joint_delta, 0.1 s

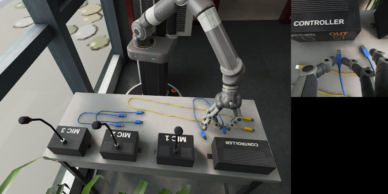R joints -68 43 -15 88 -31 36 150, 515 548 52, 47 10 -88, 12 -99 -5, 11, tips 0 -20 175, 30 92 177, 0 15 176, -30 93 177. Torso joints 655. Base. Camera 1075 400 831, -61 -27 -74, -32 95 -8

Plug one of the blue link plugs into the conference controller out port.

R516508512484482507508489t500511496i500502499m500484493r500501500 B500500500
